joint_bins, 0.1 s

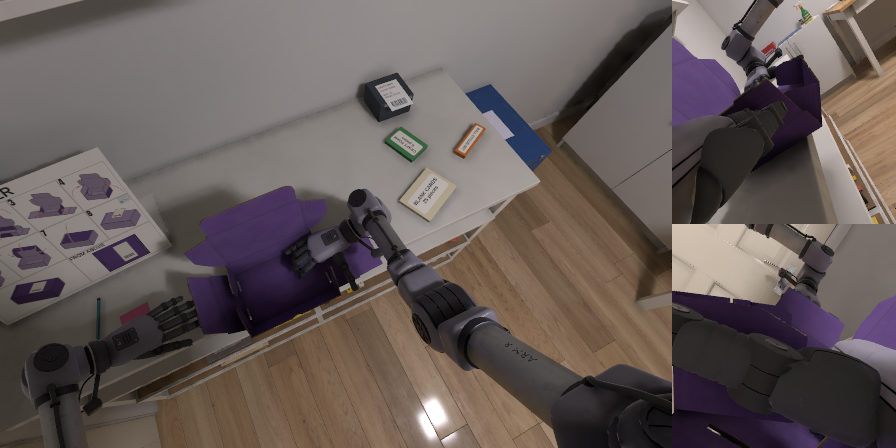R joints 26 1 51 65 -87 -98, 473 -78 819, -8 46 -88, 3 89 46, 62, tips 122 7 46, 24 84 127, 5 84 124, -14 81 121, -41 107 100. L joints 10 24 82 76 -87 -85, 440 281 863, 4 -26 -97, -15 95 -26, 29, tips 56 -104 74, 30 -144 96, 5 -152 104, -20 -145 97, -44 -122 85. Torso joints 651. Base. Camera 215 -26 1662, 38 -18 -91, -42 -91 0

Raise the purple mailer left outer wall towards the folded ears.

128 128 128 128 128 128 162 128 128 128 128 128 128 128 128 128 128 128 128 128 128 128 128 125 134 126 125 132 79 128 128 128 128 128 128 128 128 128 128 128 128 128 128 128 128 128 128 128
